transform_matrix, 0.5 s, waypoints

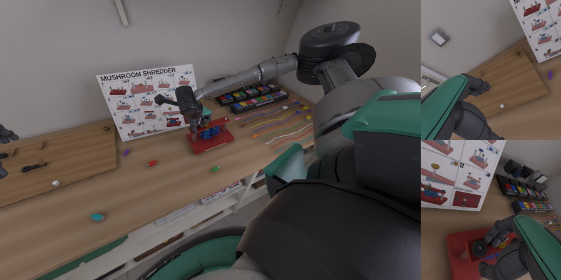R 463 -279 118, 0 0 -100, 59 -80 0, 32, tips 15 22 124, 25 68 125, 6 70 125, -10 40 66, -21 39 59. L 488 189 278, 0 0 -100, -100 0 0, 96, tips 15 12 123, 21 -106 124, 4 -106 125, -13 -107 122, -28 -104 102. Base. Head -37 46. Camera 81 -49 527, 53 -42 -74, -60 -80 2
right matrix: 0.804 0.595 -0.002 0.463 0.595 -0.804 0.001 -0.279 -0.001 -0.002 -1.000 0.118; gripper: 0.032; thumb: 0.015 0.022 0.124; index: 0.025 0.068 0.125; middle: 0.006 0.070 0.125; ring: -0.010 0.040 0.066; little: -0.021 0.039 0.059
left matrix: 0.000 -1.000 -0.003 0.488 -1.000 0.000 0.000 0.189 0.000 0.003 -1.000 0.278; gripper: 0.096; thumb: 0.015 0.012 0.123; index: 0.021 -0.106 0.124; middle: 0.004 -0.106 0.125; ring: -0.013 -0.107 0.122; little: -0.028 -0.104 0.102
base: 0.000 0.000 0.000
head: -0.647 0.802

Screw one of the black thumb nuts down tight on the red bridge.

right matrix: 0.803 0.596 0.006 0.465 0.596 -0.803 0.006 -0.276 0.009 -0.002 -1.000 0.119; gripper: 0.023; thumb: 0.015 0.030 0.125; index: 0.024 0.065 0.126; middle: 0.007 0.063 0.126; little: -0.021 0.039 0.060
left matrix: 0.000 -1.000 0.000 0.486 -1.000 0.000 0.000 0.189 0.000 0.000 -1.000 0.279
base: -0.001 0.000 -0.001
head: -0.649 0.800
